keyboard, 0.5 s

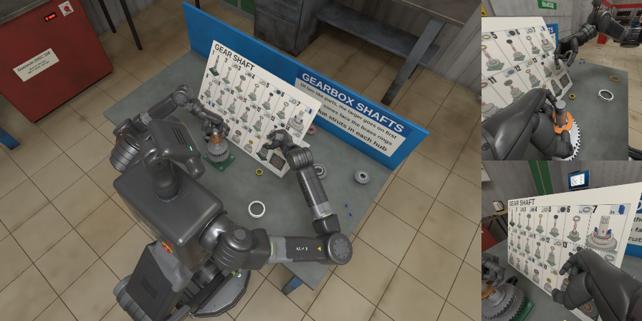R 99 953 647, -65 70 30, 42 1 91, 18, tips 15 24 124, 15 70 125, 6 44 74, -10 40 66, -22 39 59. L -110 984 679, 10 82 -57, -99 0 -17, 28, tips 16 -17 107, 17 -76 108, 7 -45 62, -10 -43 55, -22 -42 51. Base. Camera 1924, -1 86 51, 100 1 0

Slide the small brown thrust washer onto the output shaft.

L> f26 x15
